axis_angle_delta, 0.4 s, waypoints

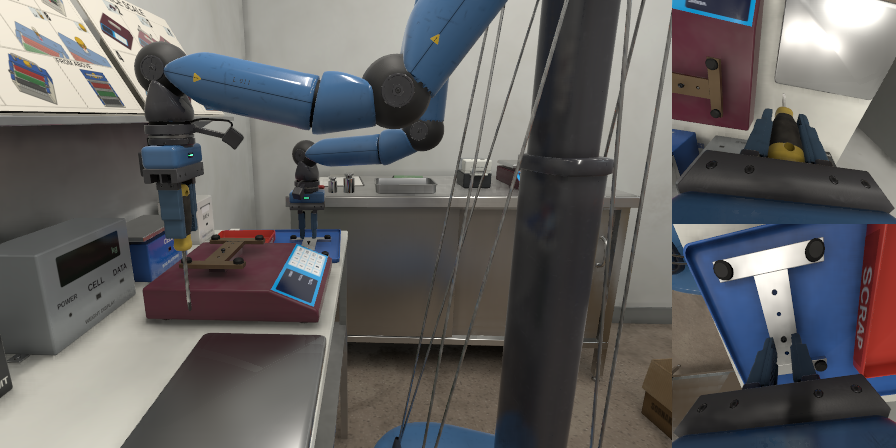R 351 -392 45, 0 0 -100, 98 -19 0, 22. L 592 98 205, 0 0 -100, 24 97 0, 32. Base. Camera 463 740 363, -16 -96 -25, -99 17 -1

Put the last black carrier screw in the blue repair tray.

right position: 3.3 4.6 5.3
left position: 0.0 0.0 0.0; gripper: 0.0
base: 0.0 0.0 0.0
